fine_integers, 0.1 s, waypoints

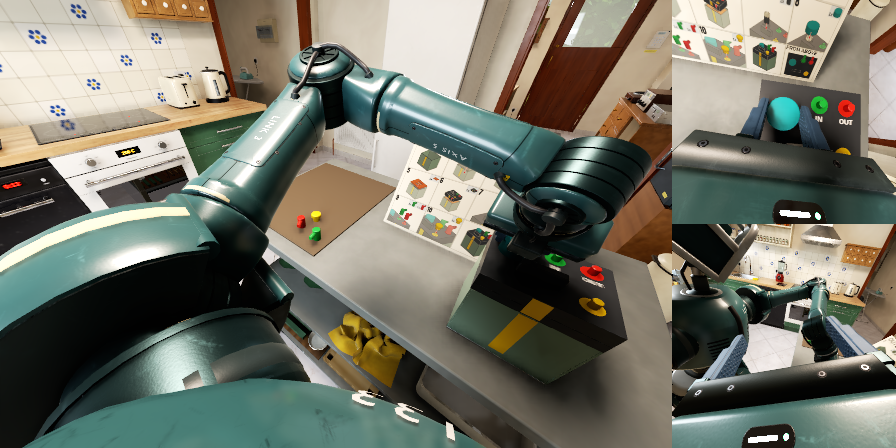R 330 -126 424, -36 93 -7, 86 36 36, 110. L 496 60 198, 62 5 -78, 8 -100 1, 42. Base. Head 48 39. Camera 85 64 457, 52 58 -63, 74 -67 0
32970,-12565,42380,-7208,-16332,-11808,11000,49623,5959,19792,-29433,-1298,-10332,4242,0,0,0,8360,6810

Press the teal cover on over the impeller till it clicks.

33162,-12574,42231,-7219,-16314,-11797,11000,49627,5968,17596,-29472,-1177,-10012,3245,7,-35,6,8328,6808
